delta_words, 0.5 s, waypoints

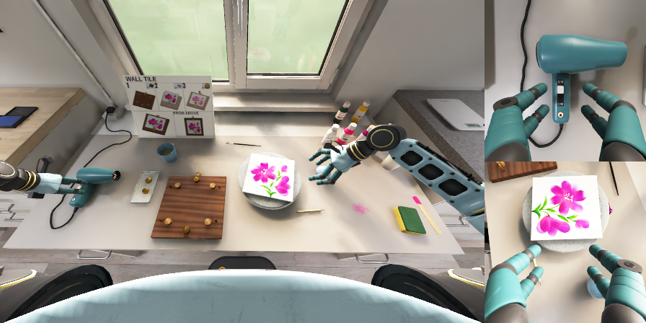R 269 499 311, -46 88 11, 24 1 97, 69, tips 19 -43 131, 19 42 131, -19 43 131, -19 -43 131. L -654 573 276, 0 95 31, 100 1 -1, 50, tips 19 33 131, 19 -34 131, -19 -33 131, -19 33 131. Base. Head 0 55. Camera 653, 0 82 57, 100 0 0

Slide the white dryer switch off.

R right 0 open 1t500499500i500500500m500500500r500499500 L right 24 up 9 near 5 tipnear 6 open 1t500500500i500499500m500500500r500501500 B500500500 E501500
